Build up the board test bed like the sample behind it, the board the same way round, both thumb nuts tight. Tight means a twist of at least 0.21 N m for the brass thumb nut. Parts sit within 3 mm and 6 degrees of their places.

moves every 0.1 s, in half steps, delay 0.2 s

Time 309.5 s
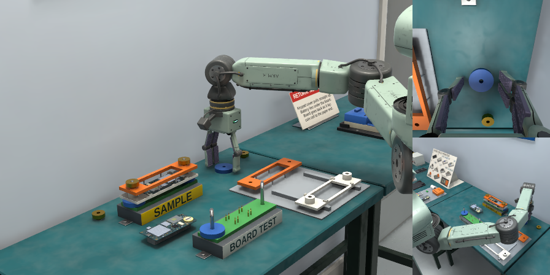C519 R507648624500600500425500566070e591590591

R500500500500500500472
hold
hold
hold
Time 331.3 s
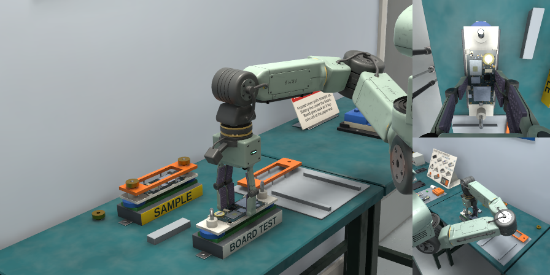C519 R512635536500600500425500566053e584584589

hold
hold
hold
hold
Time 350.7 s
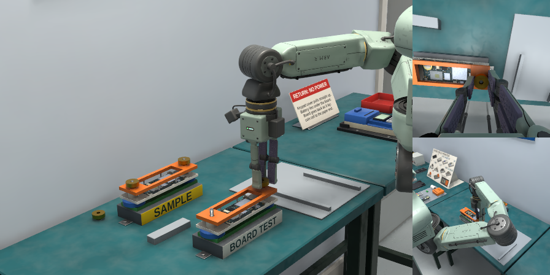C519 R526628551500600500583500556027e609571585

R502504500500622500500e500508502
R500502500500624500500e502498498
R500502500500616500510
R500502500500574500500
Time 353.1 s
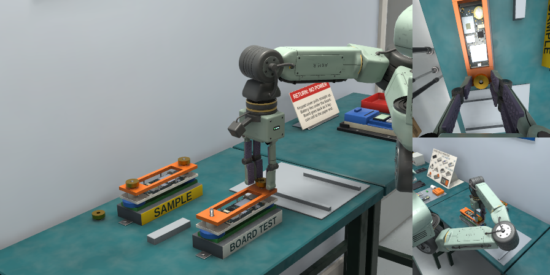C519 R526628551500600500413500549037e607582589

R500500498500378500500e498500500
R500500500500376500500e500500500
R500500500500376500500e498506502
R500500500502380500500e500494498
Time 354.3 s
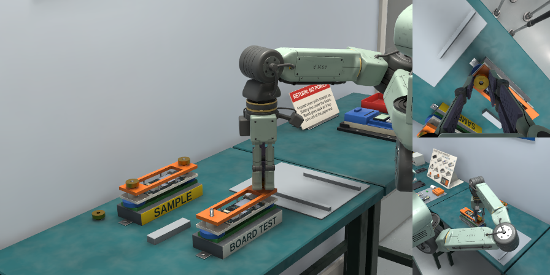C519 R526628551500600500503500400028e606584589

hold
hold
hold
hold
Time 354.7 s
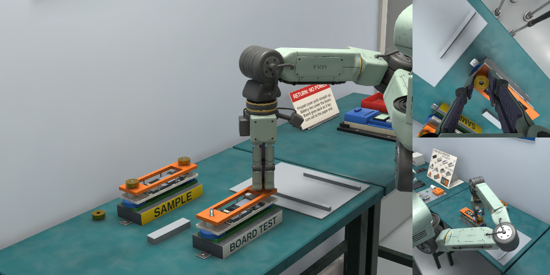C519 R526628551500600500503500400027e606584589

R500500498500550500500
R500500498500600500500
R500500498500620500500
R500500500500620500500e516440479
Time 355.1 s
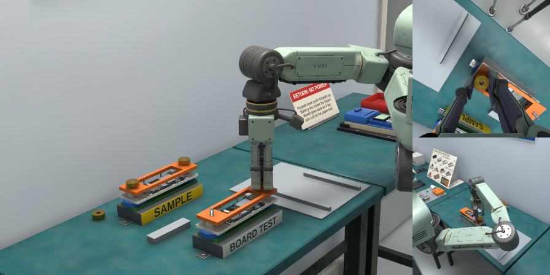C519 R526628551500600501468501405027e607580588

R500500500500622500500e512454482
R498500500500622502500e506478491
R498500500500620502500e502500500
R498500500500624502500e502496498
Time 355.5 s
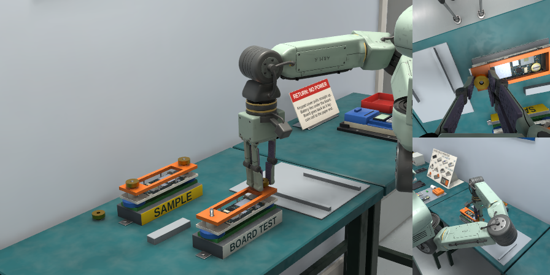C519 R526628551500600500406500465027e609571585

R498500500500622502500e502502500
R500500500500622502500e500508502
R500500502500620500500e500500500
R500500502500622500500e500504502
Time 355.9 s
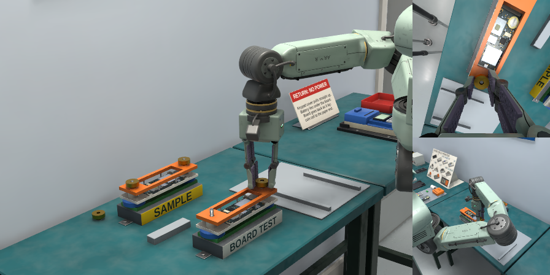C519 R526629551500600500415500552027e609571585

R500500502502626500500e500496498
R500500502502624500500e500500500
R500500502500620500500e500496498
R500500502500624500500e502494498
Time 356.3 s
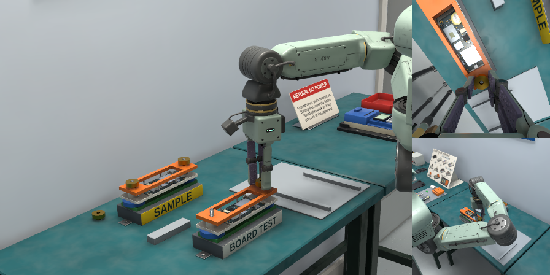C519 R526629551500600500486500599027e609571585

R500500502502624500500e500500500
R502500502502620500500e500504502
R502500502500622500500e500506502
R502500502500624500500e500502500
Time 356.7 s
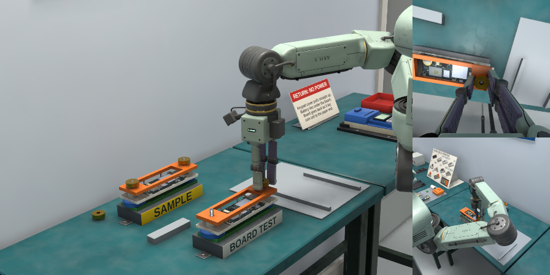C519 R526629551500600500568500573027e609571585

R502500500500624500500e503494496
R502500500500622500500e500500500
R502500500500624500500e503488495
R502500500500612500510
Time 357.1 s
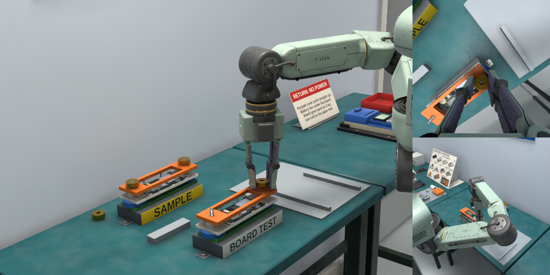C519 R526629551500600500600500491027e609571585

R502500500500574500500
R502498500500528500500
hold
R500500500500492500500
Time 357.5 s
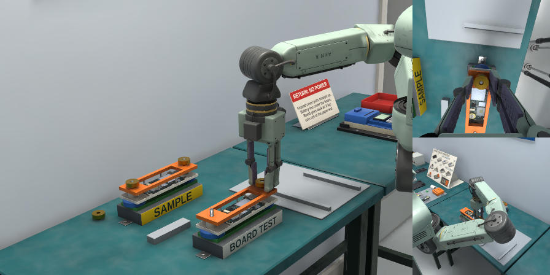C519 R526629551500600500580500440037e611566583

R500500500500450500500e493530515
R500500500500404500500
R500502500500382500500
R500502500500378498500
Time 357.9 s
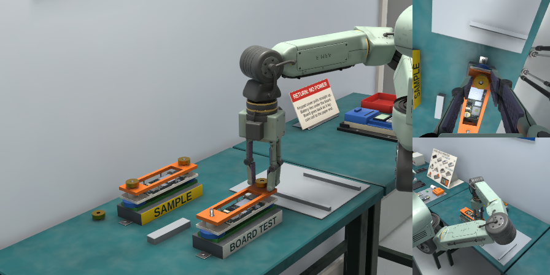C519 R526628551500600500596500472037e610571585

R500500500500376498500e480556518
R498500500500380500500e488534510
R500500500500376500500e495518505
R500500500502378500500e500494498
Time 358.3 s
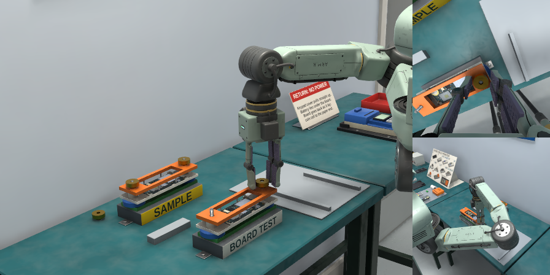C519 R526629551500600500582500557037e607582589

R500500500500380500500e498506502
R500500500500378500500e500500500
R500500500500378500500e500500500
R500500500500376500500e504494499
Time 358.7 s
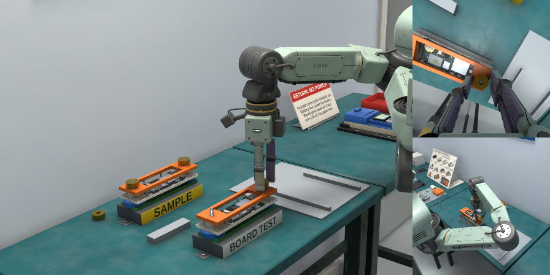C519 R526629551500600500507500600037e606582589

R500500500500378500500e498508502
R500500500500376500500e500500500
R500500498500378500500e498506502
R500500498500376500500e500500500
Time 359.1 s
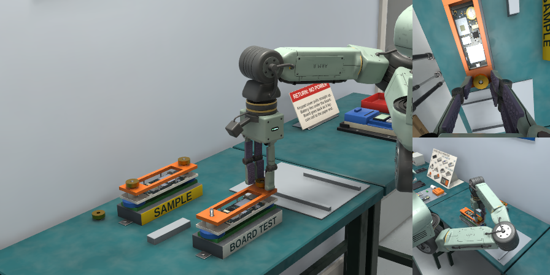C519 R526629551500600500427500568037e607582589

R500500500500378500500e500496498
R500500500502376500500e500494498
R500500500500378500500e498500500
R500500500500378500500e498506502
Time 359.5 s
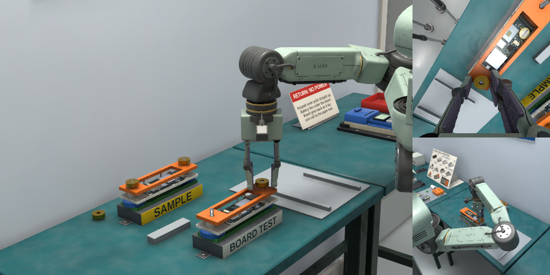C519 R526629551500600500401500485037e607582589

R500500500500378500500e500494498
R500500500500380500500e498500500
R500500500500376500500e500496498
R500500500500386500480e498502500
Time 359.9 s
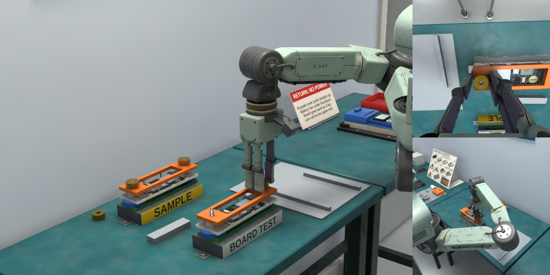C519 R526628551500600500450500413037e607582589

R500500500502430500500
R500500500502472500500
hold
hold
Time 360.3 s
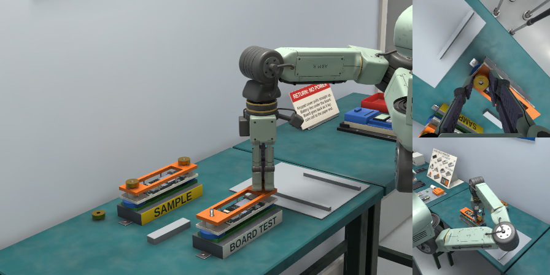C519 R526629551500600501503501400028e606583589

hold
hold
hold
hold
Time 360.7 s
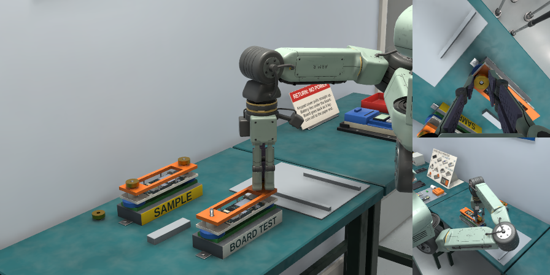C519 R526629551500600501503501400027e606583589

hold
R500500498498550500500
R500500498498600500500
R500500498500620500500
R500500500500620500500e514444480
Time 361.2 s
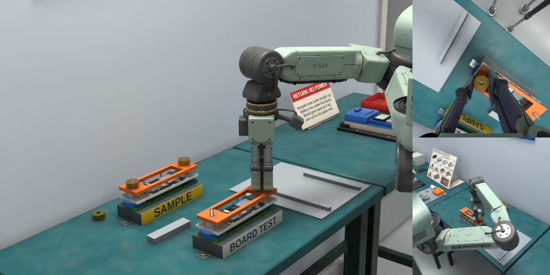C519 R526629551500600501468500405027e607579588

R498500500500620502500e509466487
R498500500500624502500e506478491
R498500500500624502500e500496498
R498500500500624500500e500500500
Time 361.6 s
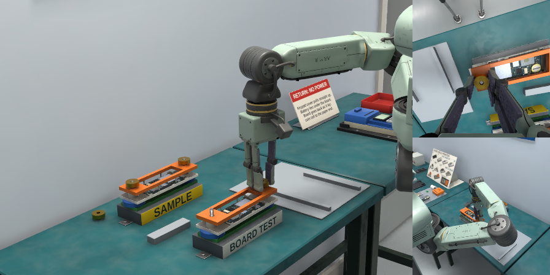C519 R526629551500600500403500476027e609571585

R498500502500622502500e500502500
R500500502500620502500e502502500
R500500502500622500500e500504502
R500500502500624500500e499510504
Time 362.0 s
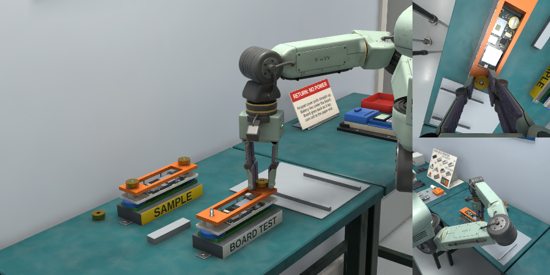C519 R526629551500600500414500551027e609571585

R500500502500622500500e500504502
R500500502500622500500e502494498
R500500502500622500500e502500500
R502500502500622500500e503496496
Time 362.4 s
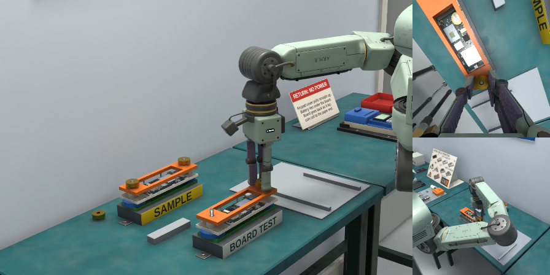C519 R526629551500600500497500600027e609571585

R502500502500624500500e502502500
R502500502500622500500e502498498
R502500500500622500500e500496498
R502500500500624500500e500502500
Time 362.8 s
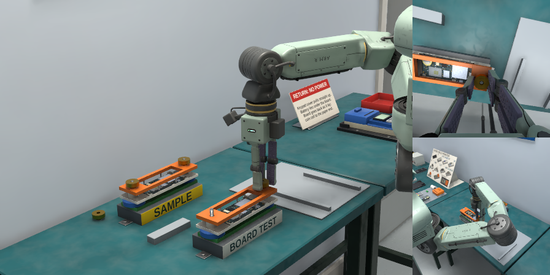C519 R526629551500600500569500573027e609571585

R502500500500620500500e500502500
R502500500500622500500e500506502
R502500500500622500500e503488495
R502500500500614500510
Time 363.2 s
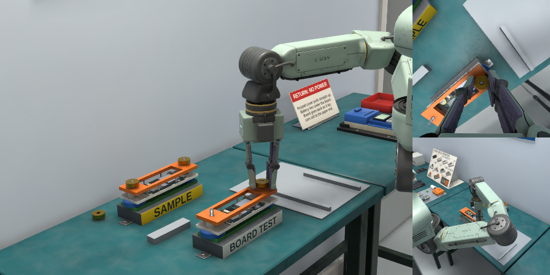C519 R526629551500600500600500491027e609571585

R502500498500574500500
R500498498500526500500
R500500500
R500500502500492500500
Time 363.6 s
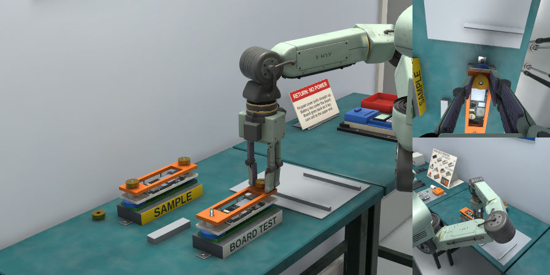C519 R526629551500600500580500440037e611566583

R500500500500450500500
R500500500500404500500
R500502500500382500500e487562526
R500500500500380500500
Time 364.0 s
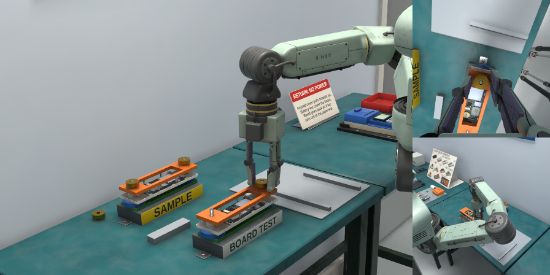C519 R526629551500600500596500472037e610570585

R500500500500378500500
R500500500502380500500
R498500500502378500500e491516504
R500500500500380498500e498492498
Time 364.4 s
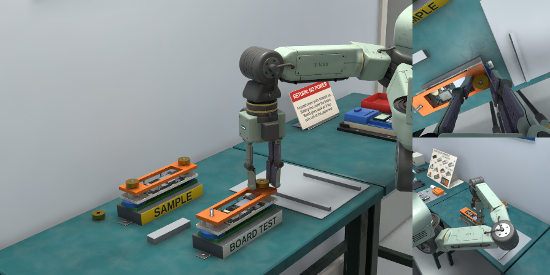C519 R526629551499600500575500566037e607582589

R500500500500380498500e498496500
R500500500500380500500e500500500
R500500500500378500500e500506502
R500500500500378500500e502496498
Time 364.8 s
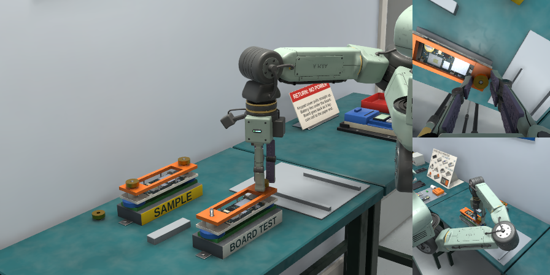C519 R526629551500600500507500600037e607582589

R500500500500380500500e498502500
R500500500500378500500e500496498
R500500500500376500500e498508502
R500500500500378500500e500500500
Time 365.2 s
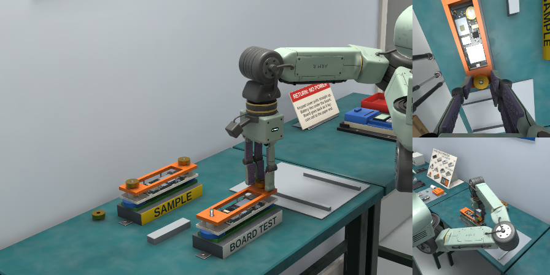C519 R526629551500600500426500567037e607582589

R500500500500376500500e498500500
R500500500500380500500e500494498
R500500500500380500500e498506502
R500500500500376500500e500500500
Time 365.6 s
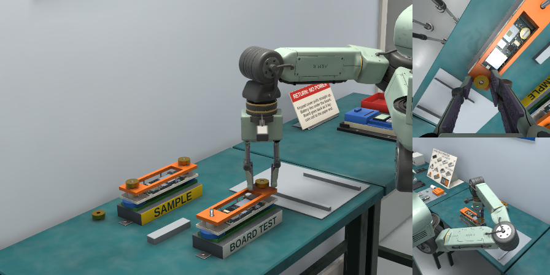C519 R526629551500600500403500474037e607582589

R500500498500376500500e500494498
R500500500502378500500e500496498
R500500500502376500500
R500500500500388500480
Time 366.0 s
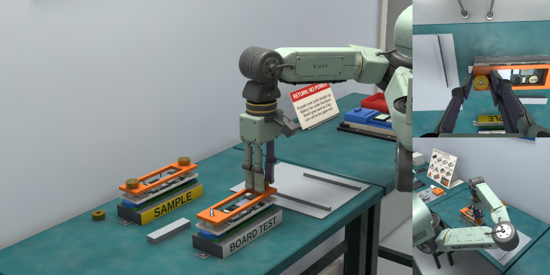C519 R526629551500600500451500413037e607582589

R500502500500426500500
R500502500500472498500
hold
R500500500500500500500
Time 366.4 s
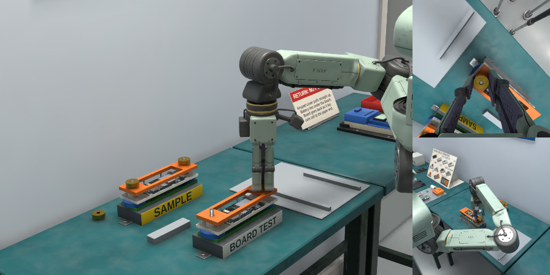C519 R526629551500600500503500400028e605588590

hold
hold
hold
R500500500500550500500e511470494
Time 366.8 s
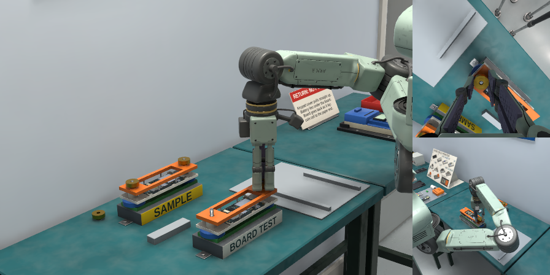C519 R526629551500600500503500400027e604588590

R500500500500600500500
R500500500500622500500
R500500500500622500500
R500500500500620500500
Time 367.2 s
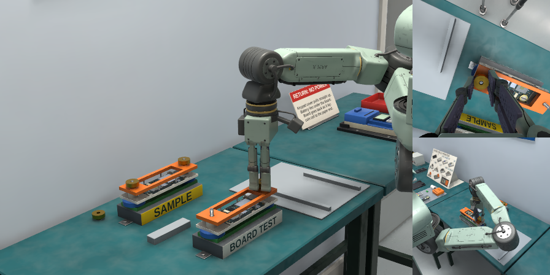C519 R526629551500600500447500415027e607580588

R500500500500622500500
R500500500500620500500e508472489
R500500500500620500500e503492496
R500500500500622500500e502500500
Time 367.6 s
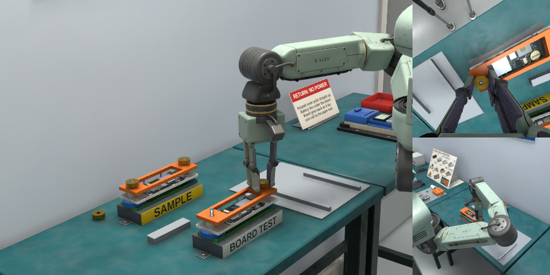C519 R526629551500600500401500488027e609571585

R500500500500624500500e499508504
R500500500500624500500e500500500
R500500500500622500500e500500500
R500500500500622500500e500502500
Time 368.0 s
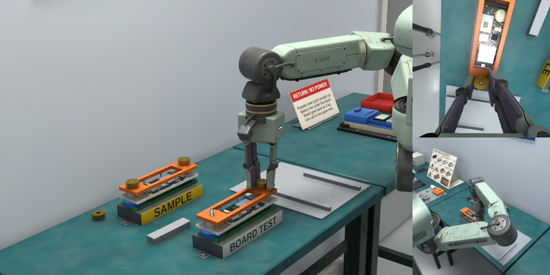C519 R526629551500600500428500569027e609571585

R500500500500624500500e502498500
R500500500500626500500e500504502
R502500500500624500500e503492496
R502500500500620500500e500498498
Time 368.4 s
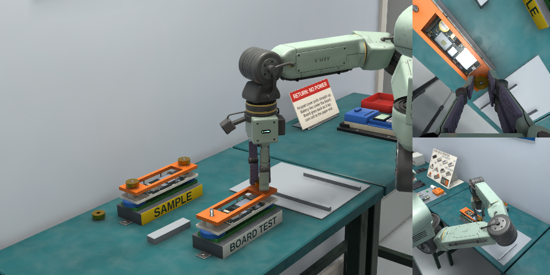C519 R526629551500600500510500600027e609572585

R502500500500622500500e500498498
R500500500500624500500e500500500
R500500500500624500500e500504502
R500500500500624500500e500504502
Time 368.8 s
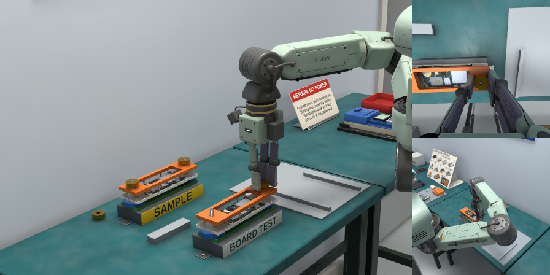C519 R526629551500600500583500555027e610571585

R502500500500624500500e500506502
R500500500500624500500e503486495
R500500500500614500510
R500500500500574500500
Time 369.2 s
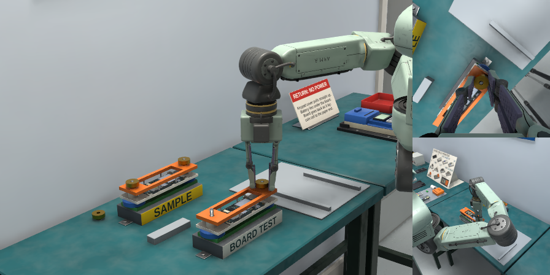C519 R526629551500600500591500459027e610571585

R500498500500528500500
hold
R500500500500492500500
R500500500500450500500
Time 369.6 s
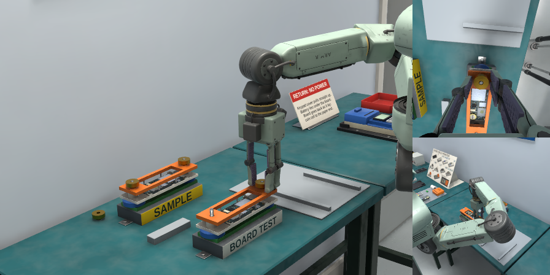C519 R526629551500600500580500440037e610566583

R500500500500404500500e489552522
R500500500500382500500
R500502500500378500500
R500500500502380500500
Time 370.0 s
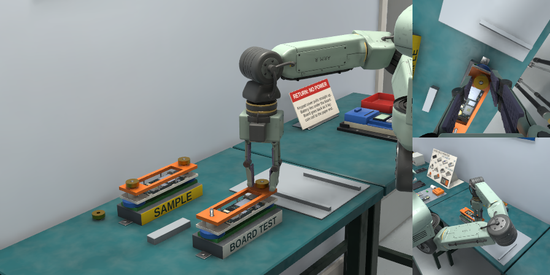C519 R526629551500600500600500494037e609575586

R500500500502378500500
R500500500500378498500e493518507
R500502500500380498500e496504501
R500500500500376500500e500496498
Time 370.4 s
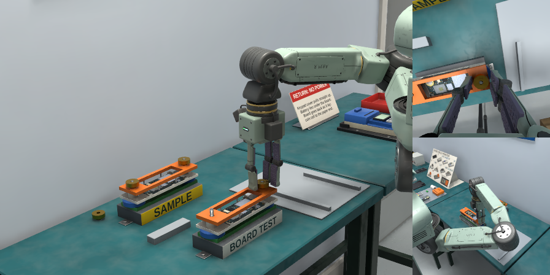C519 R526629551500600500568500574037e607583589

R500500500500378500500e502494498
R500500500500378500500e500500500
R500500500500376500500e500500500
R500500500500376500500e498502500
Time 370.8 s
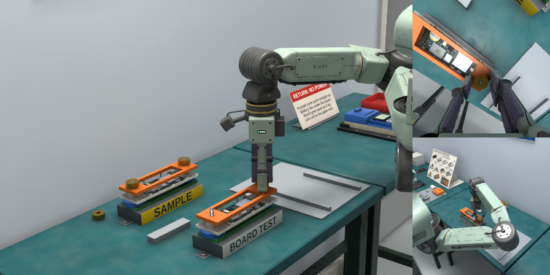C519 R526629551500600500485500599037e607582589

R500500500500376500500e500494498
R500500498500376500500e498506502
R500500500500378500500e500500500
R500500500500378500500e498508502
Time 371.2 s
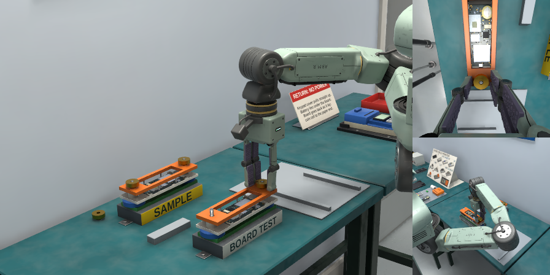C519 R526629551500600500408500540037e607583589

R500500500500378500500e500496498
R500500500500380500500e498500500
R500500500502378500500e500494498
R500500500500376500500e500506502
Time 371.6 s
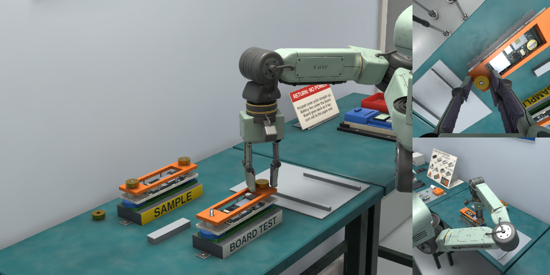C519 R526629551500600500407500464037e607583589

R500500500500380500500e500496498
R500500500500376500500
R500500500502384500480
R500500500500428500500
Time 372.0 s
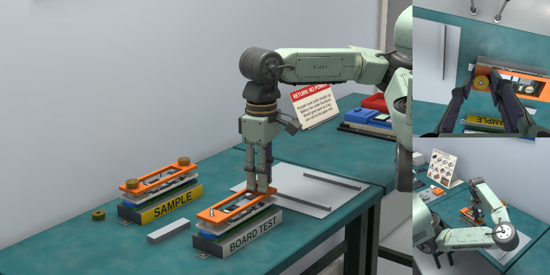C519 R526629551500600500471500404037e606584589

R500500500500474498500
hold
R500500498500500500500
hold
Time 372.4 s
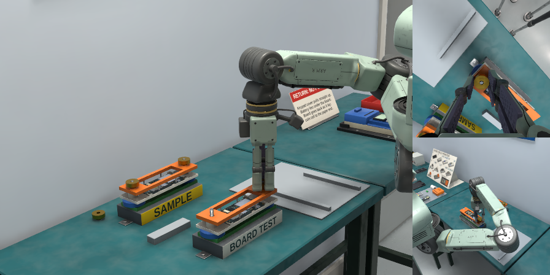C519 R526629551500600500503500400028e605588590

hold
hold
hold
hold
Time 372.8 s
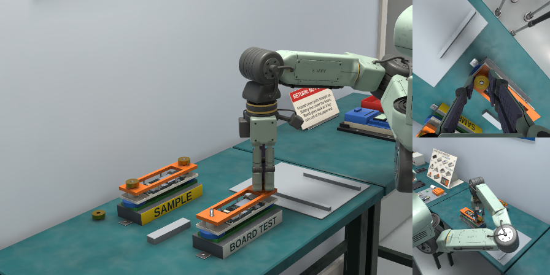C519 R526629551500600501503501400027e605588590

R500500498500548500500e509476496
R500500498500596500500
R500500498500614500500
R500500498500616500500e517448485
R498500500500618502500
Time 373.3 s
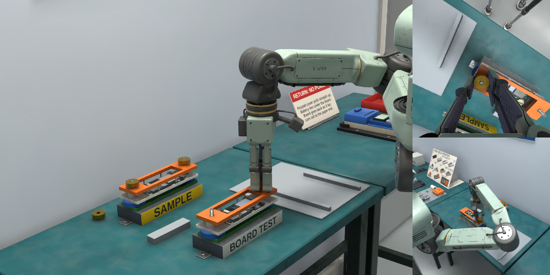C519 R526629551500600501451501413027e607581589

R498500500500616502500
R498500500500616502500e508470489
R498500500500616502500e504482493
R498500500500614502500e500502500
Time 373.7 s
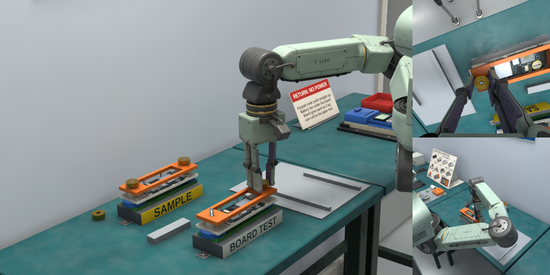C519 R526629551500600501405500470027e609572585

R498500502500616502500e500504500
R498500502500618502500e500502500
R498500502500618500500e500504502
R500500502500614500500e500500500
